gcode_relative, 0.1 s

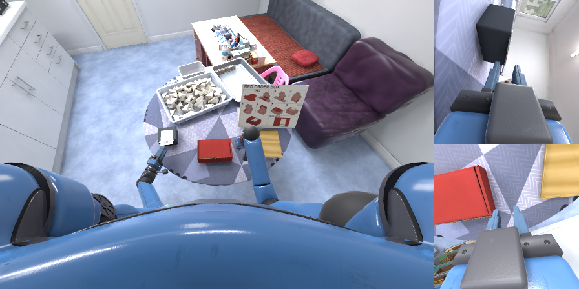R 473 -147 141, 19 0 -98, 7 -100 1, 30. L 491 337 79, 96 -28 -7, 6 -2 100, 30. Base. Head 0 62. Camera 94 -1 897, 47 0 -88, 0 -100 0

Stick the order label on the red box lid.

T2 G91 G1 X7.6 Y-2.3 Z-0.8
